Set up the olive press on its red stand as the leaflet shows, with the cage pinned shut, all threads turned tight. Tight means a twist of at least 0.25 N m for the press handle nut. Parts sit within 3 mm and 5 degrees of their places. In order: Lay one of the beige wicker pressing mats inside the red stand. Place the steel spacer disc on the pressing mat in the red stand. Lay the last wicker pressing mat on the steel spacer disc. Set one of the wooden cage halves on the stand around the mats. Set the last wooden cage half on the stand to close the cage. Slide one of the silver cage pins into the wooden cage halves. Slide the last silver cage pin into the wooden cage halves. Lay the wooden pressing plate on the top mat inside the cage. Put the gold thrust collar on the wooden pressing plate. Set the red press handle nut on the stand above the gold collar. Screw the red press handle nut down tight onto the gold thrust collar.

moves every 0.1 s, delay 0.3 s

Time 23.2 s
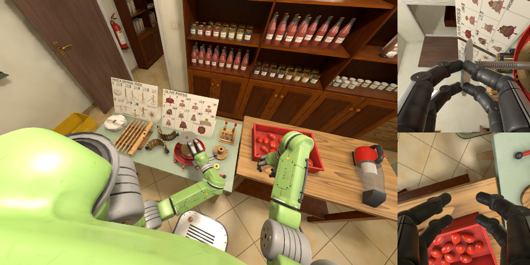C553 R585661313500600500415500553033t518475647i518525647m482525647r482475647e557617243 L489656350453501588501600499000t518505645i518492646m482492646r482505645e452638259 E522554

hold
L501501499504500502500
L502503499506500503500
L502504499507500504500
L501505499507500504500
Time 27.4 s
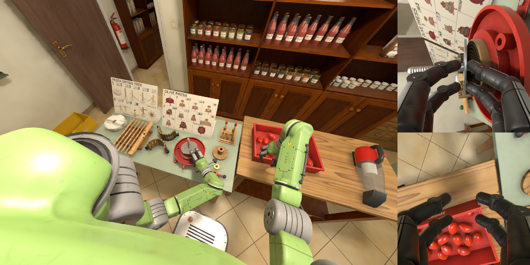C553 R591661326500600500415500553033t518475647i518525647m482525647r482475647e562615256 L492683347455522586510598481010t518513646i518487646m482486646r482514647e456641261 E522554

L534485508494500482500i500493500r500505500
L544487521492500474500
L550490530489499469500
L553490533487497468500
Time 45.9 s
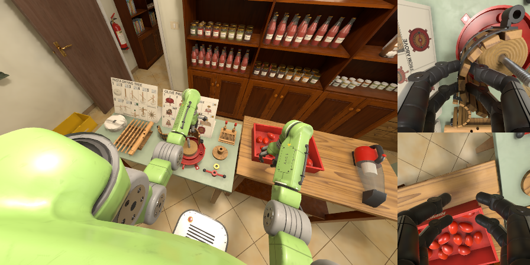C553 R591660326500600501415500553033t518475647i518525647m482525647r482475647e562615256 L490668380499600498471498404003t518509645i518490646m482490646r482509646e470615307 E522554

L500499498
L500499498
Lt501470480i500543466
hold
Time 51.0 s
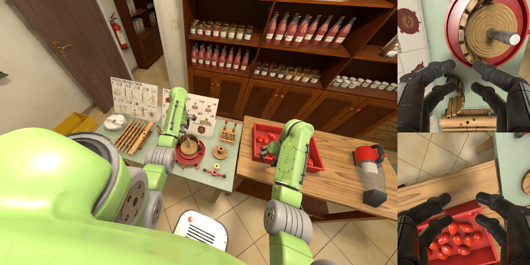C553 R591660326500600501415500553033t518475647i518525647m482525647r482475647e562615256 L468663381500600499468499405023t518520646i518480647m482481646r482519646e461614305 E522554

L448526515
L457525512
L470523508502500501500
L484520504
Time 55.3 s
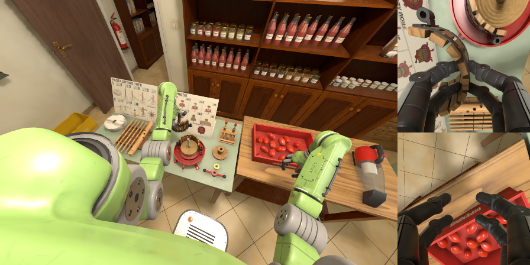C553 R615661313499600500432499573033t518475647i518525647m482525647r482475647e570615252 L466654386499600501465501406003t519510645i518491646m482491646r482510645e461610310 E522554

L555470477
L557483470499501499500
L555500464499502500500
L551514460
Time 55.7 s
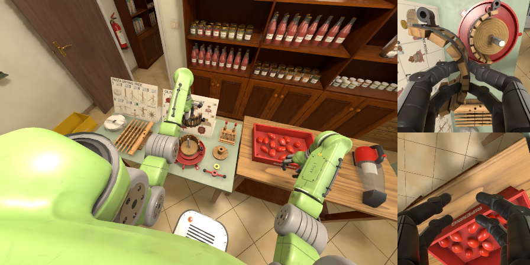C553 R616661312500600500432500573033t518475647i518525647m482525647r482475647e570615252 L489638379500600502463502407003t519510645i518491646m482491646r482510645e470599307 E522554

L545525457500501499500
L539531455500501499500
L535530451500502499500
Re501499501 L532526447e500520470
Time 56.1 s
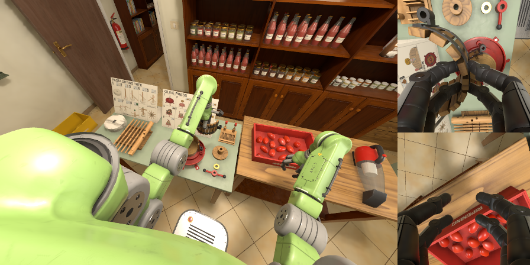C553 R615661313500600500432500573033t518475647i518525647m482525647r482475647e570615252 L511642363500600502461502408003t519510645i518491646m482491646r482510645e476601296 E522554

Re501498501 L528520442500501499500e496519470
L523515438499502499500
L519508435
L514504434499501500500
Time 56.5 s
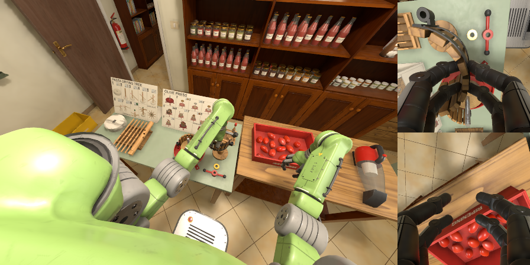C553 R616660313500600500432500573033t518475647i518525647m482525647r482475647e570614252 L525654340500600503459502409003t519510645i518491646m482491646r482510645e475609282 E522554

L511500433499501500500
L509497434499501500500
L507496441499501500500
L506497449499501499500
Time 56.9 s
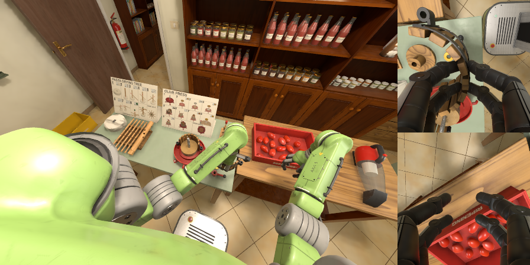C553 R616660313500600500432500573033t518475647i518525647m482525647r482475647e570614253 L533656312501600503457503410003t519510645i518491646m482491646r482510645e469610270 E522554

L504498462
L502498476499501500500
L501499488
hold
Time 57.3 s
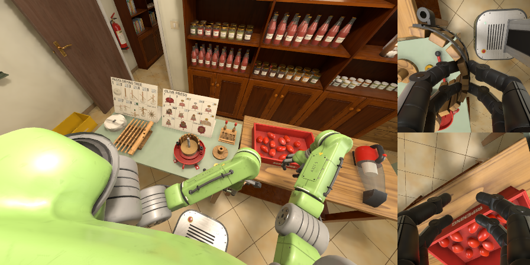C553 R616660313500600500432500573033t518475647i518525647m482525647r482475647e570614253 L536655290501600503456503410003t519510645i518491646m482491646r482510645e464611265 E522554

L499499499
hold
hold
hold
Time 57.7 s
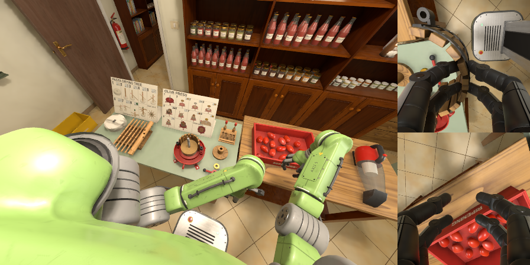C553 R616660313500600500432500573033t518475647i518525647m482525647r482475647e570614253 L536655287501600502456502410003t519510645i518491646m482491646r482510645e464611264 E522554

R498499499 L498500499t499470481i501543467m501543466r501458468
hold
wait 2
B501502500
B503510500
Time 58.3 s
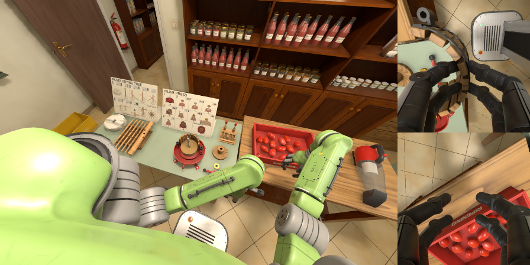C553 R615660313500600500432500573033t518475647i518525647m482525647r482475647e570614253 L536655287501600502456502410003t519510645i518491646m482491646r482510645e463611264 E522554

B506520500
B510531499
R494497503 B513540499
B515548500
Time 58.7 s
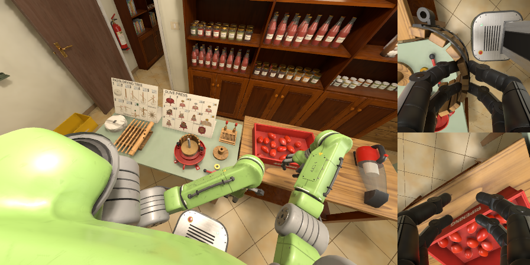C553 R614660314499600501432499573033t518475647i518525647m482525647r482475647e567614254 L535655288500600502456502410003t519510645i518491646m482491646r482510645e461611266 E522554

B517554500
B518559499
B519561499
B519561500
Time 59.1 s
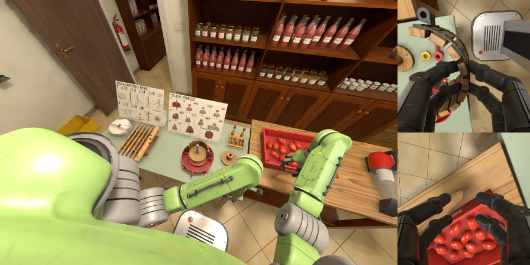C553 R615660313500600500432500573033t518475647i518525647m482525647r482475647e569614253 L535655288501600502456502410003t519510645i518491646m482491646r482510645e463611264 E522554

L499499499 B519559500
B518557499
B517552499
B514545500
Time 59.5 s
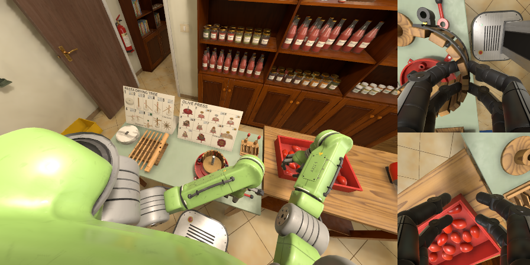C553 R616660313500600500432500573033t518475647i518525647m482525647r482475647e570614252 L536655287501600502456502410003t519510645i518491646m482491646r482510645e464611264 E522554

B511537500
B509528499
B506517499
B502507500
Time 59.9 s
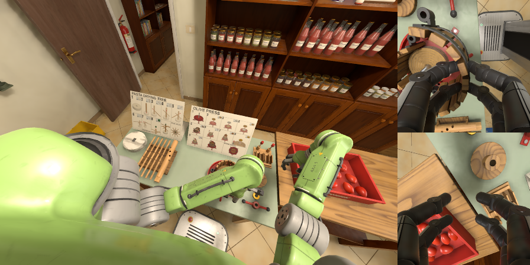C554 R616659312500600500432500573033t518475647i518525647m482525647r482475647e571614251 L536655287501600502456502410003t519510645i518491646m482491646r482510645e465611263 E522554

hold
Li501543467m501543465r501457467
hold
hold
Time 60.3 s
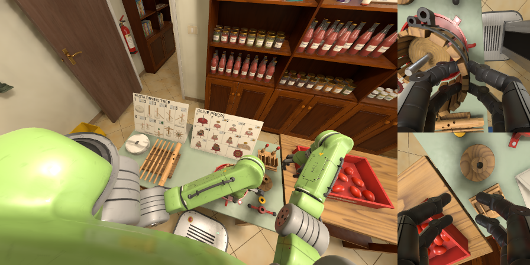C553 R616660312500600500432500573033t518475647i518525647m482525647r482475647e571614252 L536655287501600502456502410003t519510645i518491646m482491646r482510645e464611264 E522554

hold
L496509502
L496520502500499500500
L498528503
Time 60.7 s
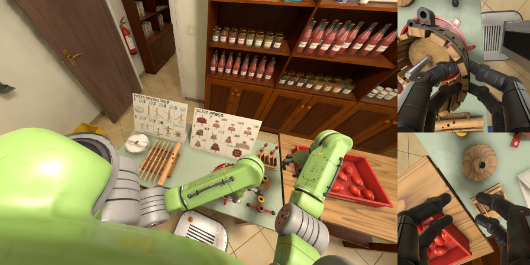C553 R615660313500600500432500573033t518475647i518525647m482525647r482475647e570614253 L536655288501600502456502410003t519510645i518491646m482491646r482510645e463611265 E522554

L500530504
L500526505
L500518505
Re500499501 L499509503e500511500
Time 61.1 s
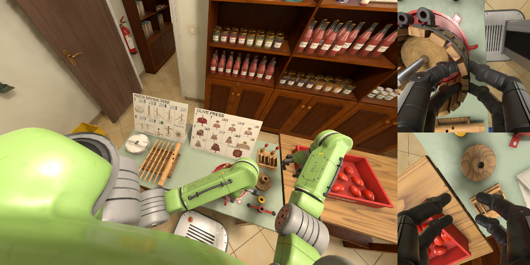C553 R615660313500600500432500573033t518475647i518525647m482525647r482475647e570614253 L535667289500600501456501410003t518510645i518491646m482491646r482510645e463616264 E522554

hold
L499499499
hold
hold
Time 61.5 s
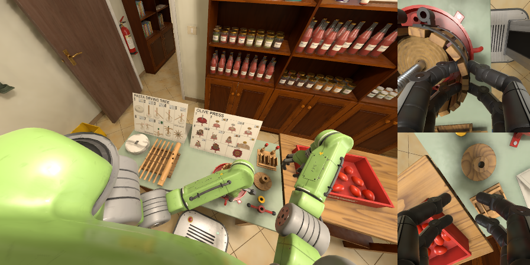C553 R615659313500600500432500573033t518475647i518525647m482525647r482475647e570613252 L535671291501600502456502410003t518510645i518491646m482491646r482510645e463619264 E522554

hold
L501501504500499499500
L503503508
L503504507500499500500
L503504505500498500500
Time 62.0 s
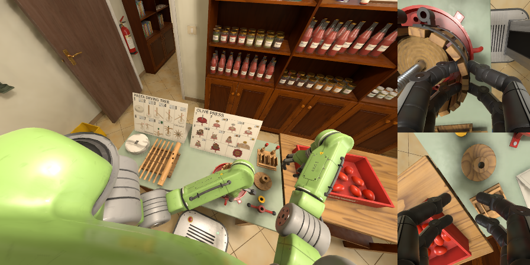C553 R615659313500600500432500573033t518475647i518525647m482525647r482475647e570613253 L535671291501600502456502410003t518510645i518491646m482491646r482510645e463619265 E522554

L502503503501497500500
L501501501501497500500
L501500500500497500500i501543468m501543464r501457467
L501499501500497500500
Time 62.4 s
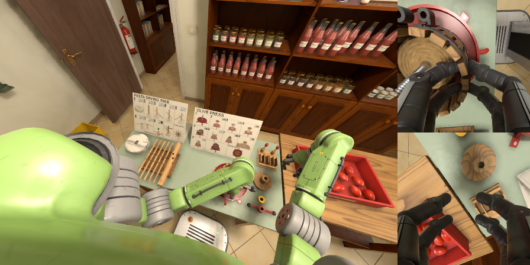C553 R615659313500600500432500573033t518475647i518525647m482525647r482475647e570613252 L537673294501600501459501409003t518510645i518491646m482491646r482510645e465620265 E522554

L502499501500496500500
L502500501500496500500
L502499501501497500500
L501499501501497500500
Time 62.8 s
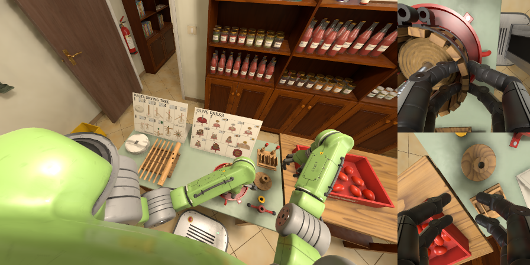C553 R615659313500600500432500573033t518475647i518525647m482525647r482475647e570613253 L538674295501600502463502407003t518510645i518491646m482491646r482510645e467620266 E522554

L501499501500496500500
L501500501500496499500
L500500500501498499500
L498500499502500499500
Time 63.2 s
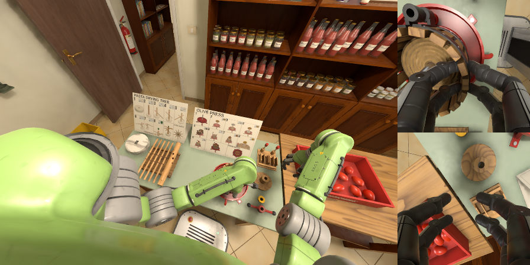C553 R615659313500600500432500573033t518475647i518525647m482525647r482475647e570613252 L539674295501600502468502405003t518510645i518491646m482491646r482510645e468620266 E522554

hold
hold
hold
R498501508502497499500t500501500i500499500m500499500r500501500 L499500499t500484492i501525487m501525485r501475487
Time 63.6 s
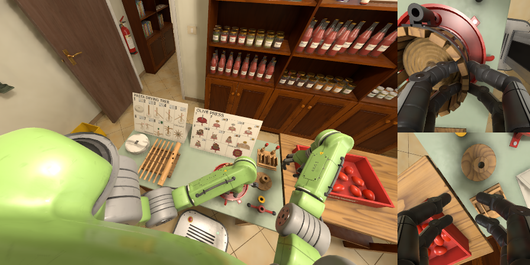C553 R615659313500600500432500573033t518475647i518525647m482525647r482475647e570613252 L540674296502600503471504404003t518510645i518491646m482491646r482510645e467620266 E522554

R497504519504494498500t500507498i500489497m500489497r500511497 Lt500501500i500501500m500501500r500499500
R496507532507491497500t500502500i500498500m500498500r500502500 Li500499500m500499500r500501500
R495510542509487496500t500506499i500492498m500492498r500508498 L499500500t500501500i500499500m500499500r500501500
R494512551511484495500t500498501i500503501m500503501r500497501 Lt500501499i500499499m500499499r500501499
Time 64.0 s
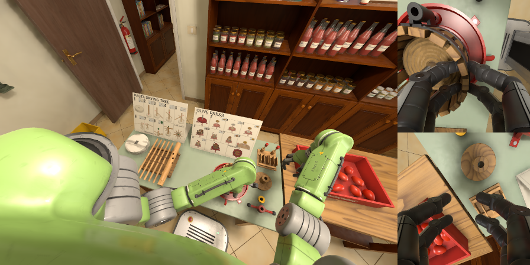C553 R615659316501600502429499571032t518476646i518525646m482525646r482476646e570614254 L540674296502600504471504404004t519510645i518491646m482491646r482511646e467620266 E522554

R493514556513483493500 L499498499t500502500i500498500m500499500r500502500
R493514558513483492500 L499489499t500506501i500492500m500493500r500505500
R493513557513483491500 L497479499i500494500
R493512550512485492500 L487470498500498499500t500510501i500490500m500490500r500509501
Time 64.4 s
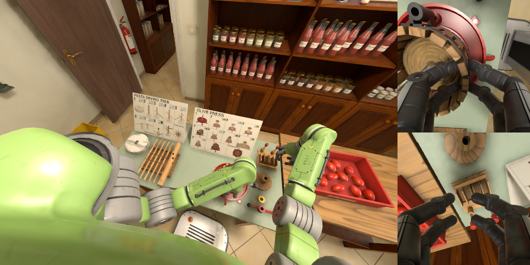C553 R613664336505599515416495555023t518480646i518519645m482519645r482481645e571617262 L540674296502600504471504404009t519513645i518488646m482488646r482513646e467620266 E522554

R494512541510488493500e499502507 L474464498499496500500i500492500m500491500r500508500e483489494
R497511527507493495500e500497511 L461462501499494501500r500506500e478493492
R499511514e501499507 L453465509499491501500
R500507505502499499500 L457479528499487501500
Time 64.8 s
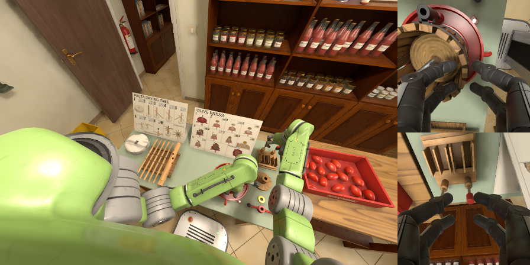C553 R611671359510594532406498533028t518478646i518522646m482522646r482478646e571618270 L536664295503600504473504404026t519522646i518480646m482480646r482520646e462616264 E522554

L467494548499483501500
L475503559499481501500r500501500
L479507562499481501500
L481508563500482501500
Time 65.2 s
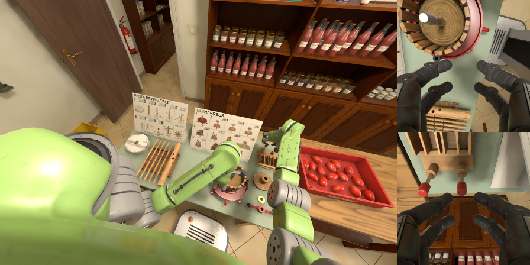C553 R611675366511592537404500529028t518478646i518522646m482522646r482478646e572618273 L519653304503600502488503401033t519525646i518475647m482475646r482524646e457613262 E522554

L481508563500482501500
R499499499 L480508563500481501500
L480507561501482501500
L482506554501484500500
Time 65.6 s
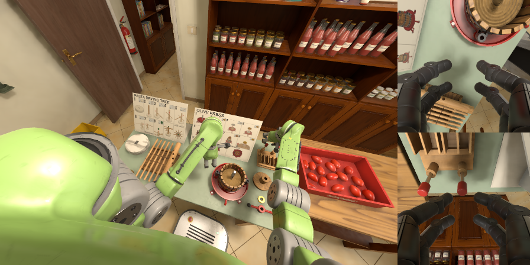C553 R611675366511592537404500529028t518478646i518522646m482522646r482478646e571618272 L510655331502600500516500401034t519525646i518475647m482475646r482525646e465613273 E522554

L485505546502486500500
L489504534502490501500
L492502522501493500500
L496500510
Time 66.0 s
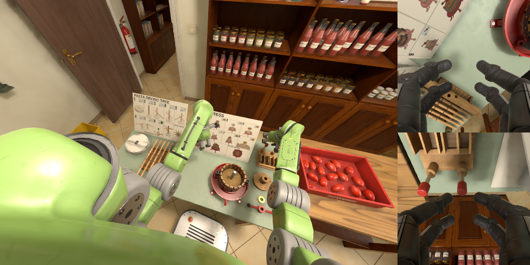C553 R611675365511592537404500529028t518478646i518522646m482522646r482478646e571618272 L502659355501600498541498409034t519525646i518475647m482475646r482525646e470611289 E522554

L498500502
hold
hold
hold
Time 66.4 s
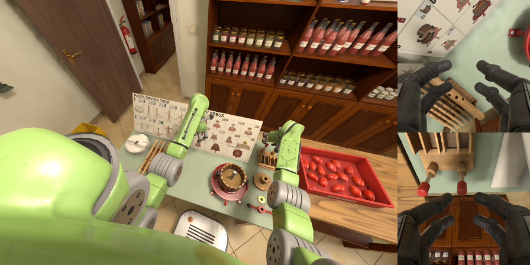C553 R611675365511592537404500529028t518478646i518522646m482522646r482478646e571618271 L499660364501600499548499412034t519525646i518475647m482475646r482525646e470611293 E522554

hold
L501499499
R500500499 L501499499
hold
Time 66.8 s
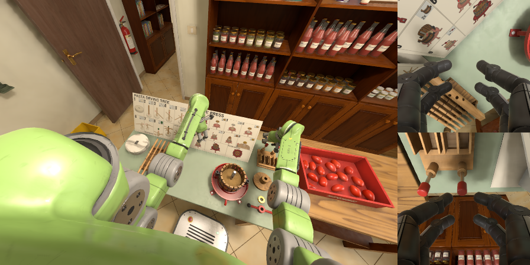C553 R611675365511592537404500529028t518478646i518522646m482522646r482478646e571618272 L499660364501600500548499412034t519525646i518475647m482475646r482525646e470611293 E522554

R500499499 Le501515503
Le501515503
hold
R501502500
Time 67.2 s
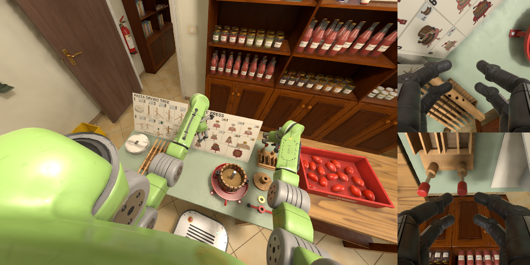C553 R611675365511592537404500529028t518478646i518522646m482522646r482478646e571618272 L500660364501600500548499412034t519525646i518475647m482475646r482525646e471612294 E522554

R502508502
R503513504
R502514505
R502513505t500505500i500496500m500496500r500504500
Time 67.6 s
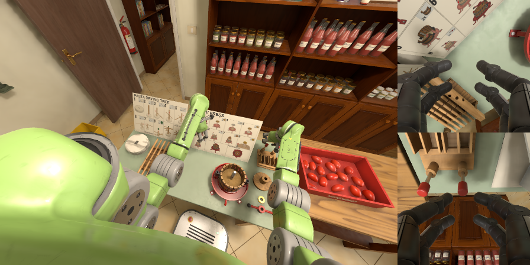C553 R612677366511592537404500529028t518478646i518522646m482522646r482478646e572618272 L500660364501600500548499412034t519525646i518475647m482475646r482525646e471614294 E522554

R501511504
R500508502t500505500
Rt500505500i500496500m500496500r500504500
Rt500505500i500496500m500496500r500504500
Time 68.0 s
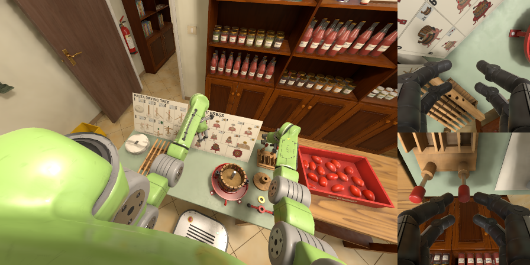C553 R613683369511592537404500529021t518482647i518519646m482519646r482481646e573617275 L500660364501600500548499412034t519525646i518475647m482475646r482525646e471614294 E522554

Rt500505500
Rt500499500i500501500m500496500r500504500
Rm500496501r500504501
hold
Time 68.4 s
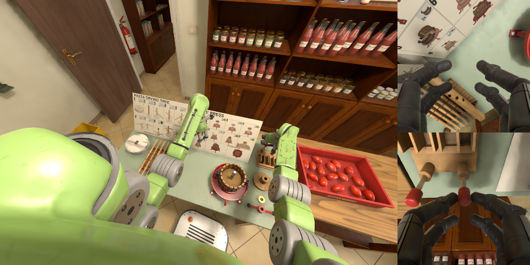C553 R613684369511592537404500529015t518486647i518517647m482515646r482485646e573618276 L500660364501600500548499412034t519525646i518475647m482475646r482525646e471614294 E522554

Rm500495500r500505500
Rm500494500r500506500
Rm500494500r500506500
Rt500501500m500497500r500503500
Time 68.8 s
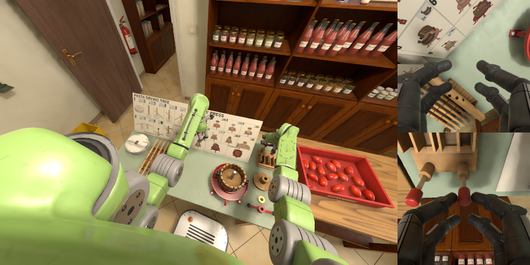C553 R613684369511592537404500529017t518484647i518518646m482511647r482489647e573618276 L500660364501600500548499412034t519525646i518475647m482475646r482525646e471614294 E522554

Rt500510497i500488496m500489494r500511494
Rt500505500i500495500m500497499r500503499
Rt500502499i500497499m500495498r500505498
Rt500509496i500486495m500484493r500516493
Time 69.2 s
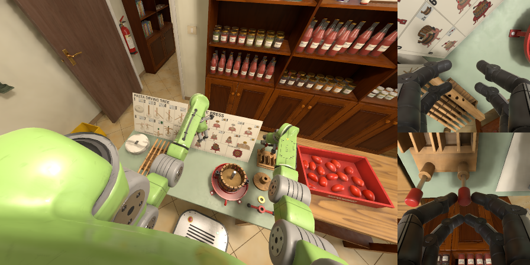C553 R613684369511592537404500529014t518486647i518517646m482506647r482494647e573618276 L500660364501600500548499412034t519525646i518475647m482475646r482525646e471614294 E522554

Rt500517491i500475488m500474485r500526485
Rt500520490i500472486m500471482r500529482
hold
hold
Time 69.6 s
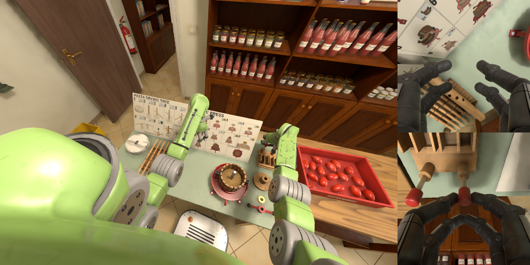C553 R613684369511592537404500529012t518487646i518516646m482505646r482495646e573618276 L500660364501600500548499412034t519525646i518475647m482475646r482525646e471614294 E522554

R500489499
R499478499
R497468497500499500500
R492463494499497500500
R479464487497490500500
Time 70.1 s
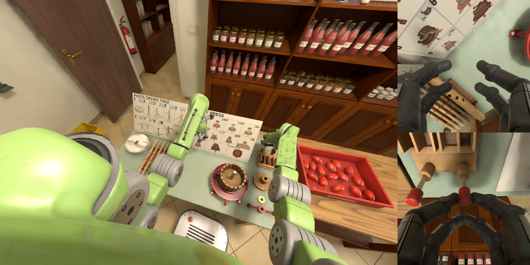C553 R613681369511592537404500529011t518488646i518516646m482505646r482495646e573617275 L500660364501600500548499412034t519525646i518475647m482475646r482525646e471614294 E522554

R464470480496483499500
R454474474495478499500
R450475471494475500500
R448475471495474501500
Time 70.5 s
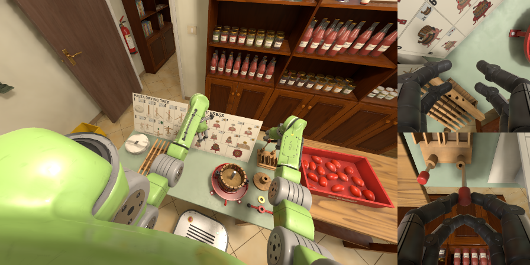C553 R607667365508593536402501518011t518488646i518516646m482505646r482495646e569617270 L499660364501600499548499412034t519525646i518475647m482475646r482525646e471614294 E522554

R448476471496474501500
R449476471496474501500
R449476471496474501500
R448476470497474502500e487487484 Le500501501
